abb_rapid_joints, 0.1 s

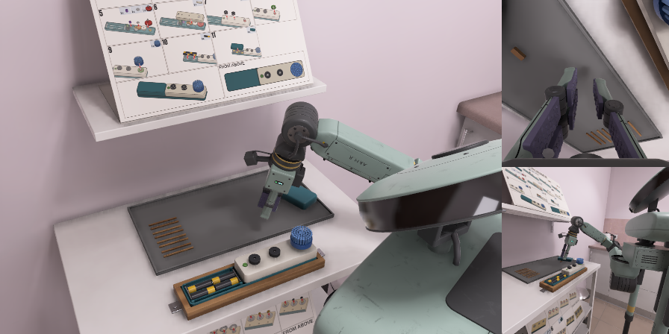R joints 93 103 -53 118 -66 100 2, 578 -174 942, 26 4 -96, -52 85 -10, 18. Torso joints 495. Base. Camera 38 475 1611, 56 -62 -55, -73 -68 1
MoveAbsJ [93.0,102.7,-53.2,117.9,-66.1,100.4,1.6], vmax, fine, tool0;
g_MoveTo 18.3;
Set_torso [495.2];
Set_base [0.0,0.0,0.0];

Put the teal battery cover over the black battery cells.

MoveAbsJ [96.9,100.6,-56.4,113.1,-71.9,98.1,4.6], vmax, fine, tool0;
